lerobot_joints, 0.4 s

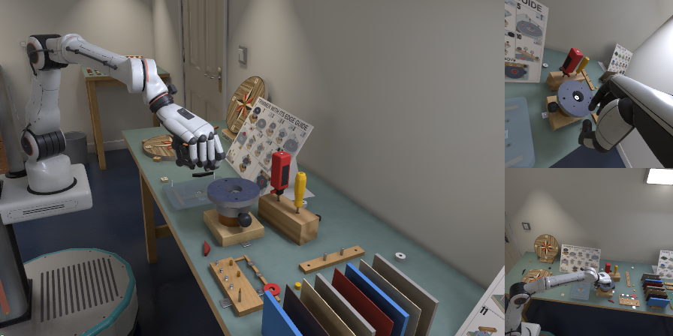R joints 61 17 81 -1 49 -31, 448 -581 1008, 5 -5 -100, 66 -75 7, 13, tips 24 43 155, 25 91 157, 9 62 105, -14 57 94, -30 55 84. Torso joints 360. Base. Camera 141 -1448 1434, 44 80 -41, 89 -46 4
{"j1.pos": 60.6, "j2.pos": 16.9, "j3.pos": 81.0, "j4.pos": -1.1, "j5.pos": 49.2, "j6.pos": -31.0, "grip.pos": 9, "thumb_x.pos": 24.0, "thumb_y.pos": 42.6, "thumb_z.pos": 154.6, "index_x.pos": 24.7, "index_y.pos": 90.9, "index_z.pos": 156.6, "middle_x.pos": 9.1, "middle_y.pos": 62.0, "middle_z.pos": 105.1, "ring_x.pos": -14.0, "ring_y.pos": 57.3, "ring_z.pos": 93.6, "little_x.pos": -30.2, "little_y.pos": 55.3, "little_z.pos": 84.5, "t1.pos": 359.8, "forward.pos": 0.0, "left.pos": 0.0, "turn_left.pos": 0.0}

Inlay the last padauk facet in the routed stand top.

{"j1.pos": 66.5, "j2.pos": 28.5, "j3.pos": 72.9, "j4.pos": 10.3, "j5.pos": 47.7, "j6.pos": -47.3, "grip.pos": 9, "thumb_x.pos": 24.0, "thumb_y.pos": 41.8, "thumb_z.pos": 154.6, "index_x.pos": 24.7, "index_y.pos": 90.7, "index_z.pos": 156.5, "middle_x.pos": 9.1, "middle_y.pos": 62.1, "middle_z.pos": 105.3, "ring_x.pos": -14.0, "ring_y.pos": 57.3, "ring_z.pos": 93.6, "little_x.pos": -29.9, "little_y.pos": 55.4, "little_z.pos": 84.1, "t1.pos": 359.8, "forward.pos": 0.1, "left.pos": -0.1, "turn_left.pos": 0.0}
